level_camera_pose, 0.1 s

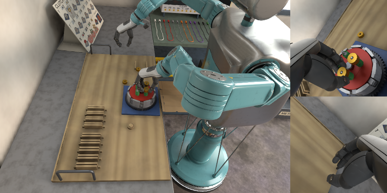R -67 582 945, 0 100 0, -100 0 -5, 26, tips 15 26 125, 24 68 125, 6 67 125. L 53 591 618, -1 100 -2, 95 0 -32, 16, tips 15 -30 125, 25 -62 126, 6 -61 125. Base. Camera 1552, 6 72 69, 100 -8 0
R483645486500600500400500495026t500500500i500500500m500500500 L513648404499600498595500468016t500500500i500500500m500500500 B500500500

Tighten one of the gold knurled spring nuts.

R483646486500600500400500495026m500501500 L513648404499600498582500443002t500496499i499502499m500501499
